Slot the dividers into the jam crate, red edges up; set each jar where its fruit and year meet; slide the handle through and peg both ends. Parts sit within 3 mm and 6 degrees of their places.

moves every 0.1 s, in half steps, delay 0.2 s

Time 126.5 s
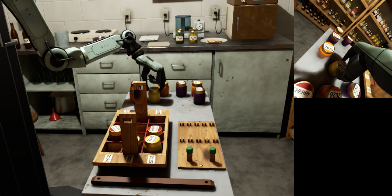C523 R504616556496599486597500477029t519523649i519589650m508553589r487548579e404565519

Rt502527493i504474493m500500496r500500496
Ri504473493m500500496r500500497
Rt502525494i504475494m500500496r500500497
Rt502523495i503477495m500500496r500501497
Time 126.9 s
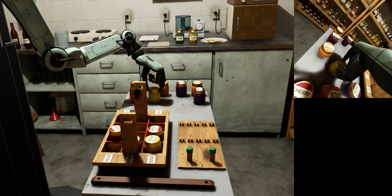C523 R504616556496599486597500477026t520525648i520587650m508553583r487548574e404565519

R500496500t502520496i503480496m500500496r500501497
R500486500t501519496i502481496r500501497
R500470500t501516497i502483496m500501497r500501497
R500444500t501515498i502485497
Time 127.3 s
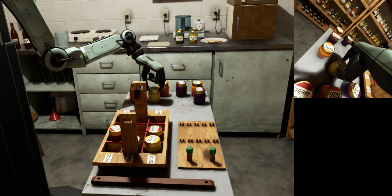C523 R504615556496599486597500477026t520525649i520587650m508553579r487549571e404565519

R500420500t500514497i502486497m500501498r500501498
R500408500t500513498r500502499
R497410496i502487498
R487428482500494500500
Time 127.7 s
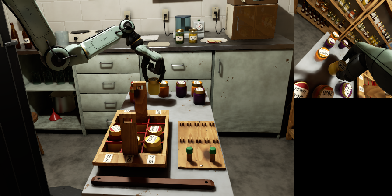C523 R504599556497599487597500477027t520524649i519587650m508554576r487551568e406564520

R473452461500490500500t501515497i502486497
R456478438499486502500
R447492422499482502500t500513497i501487497
R442498414500478500500t501514497i502486497
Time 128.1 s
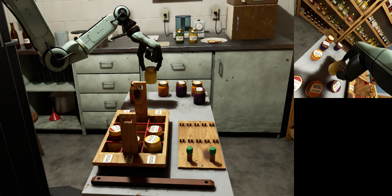C523 R500588550498599487598500482027t520524649i520587650m508554576r487552567e405565519

R442500414500478500500t501516497i502484497
R442500414499480502500t501519496i503481496
R442500414499480502500t501521496i503480496
R443500415500480500500
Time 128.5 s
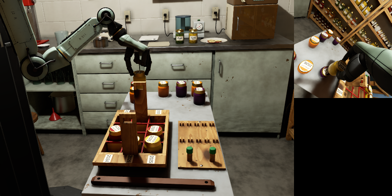C523 R487588531500599487600500499027t520524648i520587650m508554576r487552567e388569507

R447500417500480500500t501520496
R456498422497482501500
R464498428497484501500t501517497i502482496
R469500431499484502500t501516497i502484496
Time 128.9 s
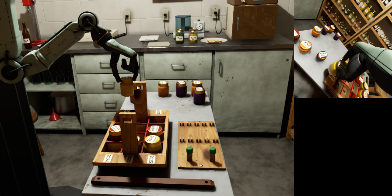C523 R474588510503599487599500516027t520525649i520587650m508554576r487552567e367569501

R476502430499484502500t501515498i502485497
R480500431498486499500t501515497
R483498430498486499500t501517497i502484497
R488498425499484502500
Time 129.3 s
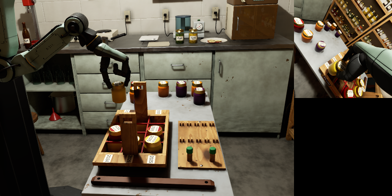C523 R468588494504599487596499528027t520524649i520587650m508554576r487552567e363569506

R493500424499484502500
R499500418499484502500t501516497
R502500408499482502500
R502500399499480502500
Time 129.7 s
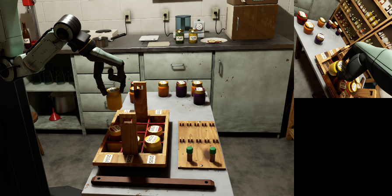C523 R467588477506599488592499540027t520524649i520587650m508554576r487552567e372570506

R503498397499478502500t501515497i502485497
R505498398497480501500
R505498401497480501500i501485497
R502508415499482502500
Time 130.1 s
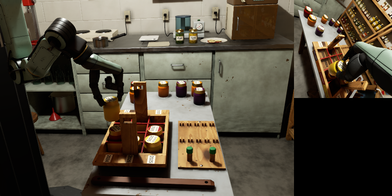C523 R467588457508599489585499553027t520524649i520587650m508554576r487552567e383570498

R501524435499488502500
R501540460499492502500
R501550485
R501546498
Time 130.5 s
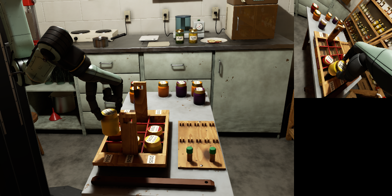C523 R468593439509599490577499563027t520524649i519587650m508554576r487552567e393567484

R499530502
R499514502
hold
hold
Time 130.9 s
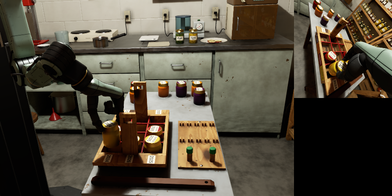C523 R468601439508599490577500563027t520524649i519587650m508554576r487552567e391568486

hold
hold
hold
R500508500498500499500
R502518501
